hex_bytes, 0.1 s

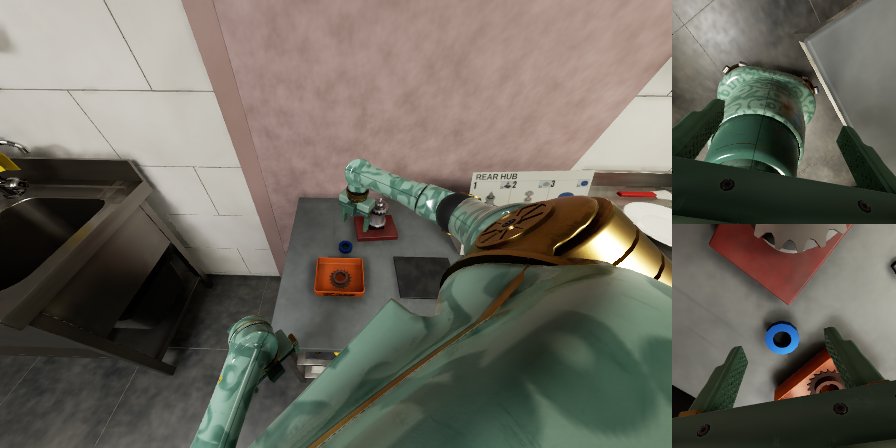R 67 577 543, 1 100 -1, 81 -1 -58, 76. L -150 652 119, 0 100 0, 73 0 69, 110. Base. Camera 695, 0 73 68, 100 0 0

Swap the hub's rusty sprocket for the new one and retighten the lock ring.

7797DB8CE8008008004FE800800800800800800000800800800
